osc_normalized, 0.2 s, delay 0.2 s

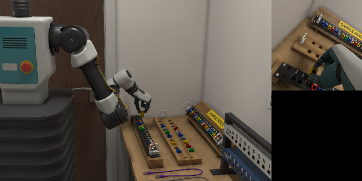R 386 -447 102, 17 3 -99, 16 -99 0, 6, tips 15 32 125, 15 61 126, 6 45 63, -10 41 56, -22 42 51. Base. Camera -1207 -419 677, 96 0 -28, 1 -100 1

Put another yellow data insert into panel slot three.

[0.000, 0.004, -0.037, 0.000, 0.000, 0.000, 1.00, 0.000, 0.000, 0.000, 0.000, 0.000, 0.000, 0.000, 0.000, 0.000, 0.000, 0.000, 0.000, 0.000, 0.000, 0.000, 0.000, 0.000, 0.000]
